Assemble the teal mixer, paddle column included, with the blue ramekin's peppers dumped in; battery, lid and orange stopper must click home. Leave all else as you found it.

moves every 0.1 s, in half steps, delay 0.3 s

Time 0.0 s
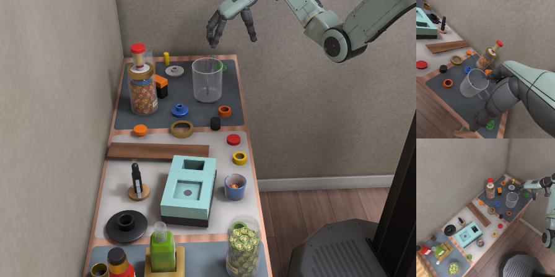C539 R522694608500600500402500479115t519487648i527625649m505626650r484626645e597667553

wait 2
Ri501500500m501500500r500488501
Ri502500500m502500500r500451492
Ri503500500m502500500r502430465
Rm502500500r503442438
Rr503474446
hold
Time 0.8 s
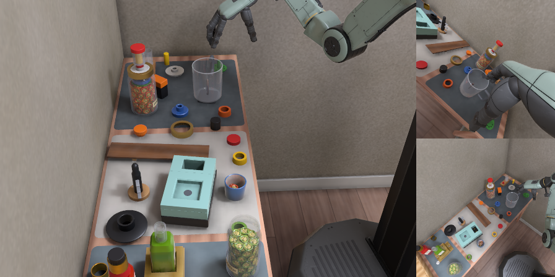C539 R522694608500600500402500479115t519487648i529625649m507626650r483590642e597667553

Rr500500492
hold
B502500496
B507500486
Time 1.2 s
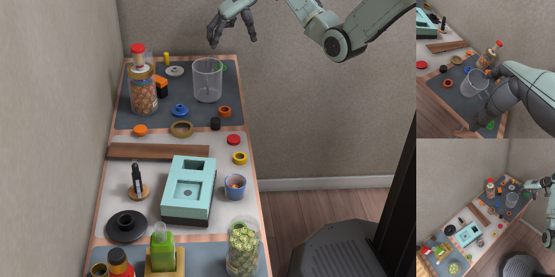C539 R522694608500600500402500479115t519487647i530625649m508626650r486548581e597667553

B513500473
R499502502 B519499460
B524499451
B528499446
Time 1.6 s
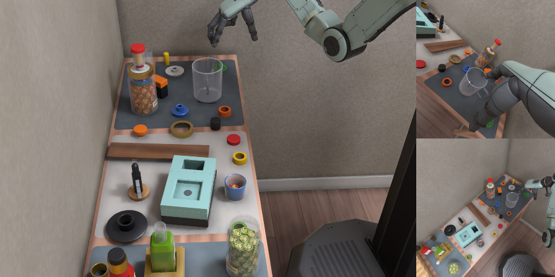C539 R524693611500600500402500481115t519487647i530625649m508626650r486548580e596667554

B529499444
B528499443
B525499448
B521499455
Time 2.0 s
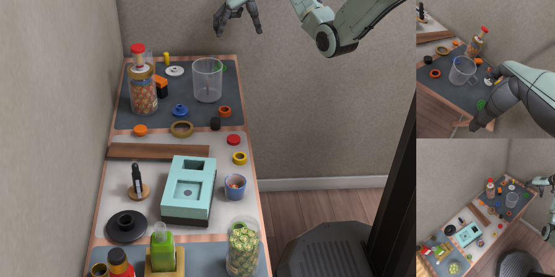C539 R529694627500600500400500496115t519487647i530625649m508626650r486548580e592667559

B516499466
B510499480
hold
R499498497
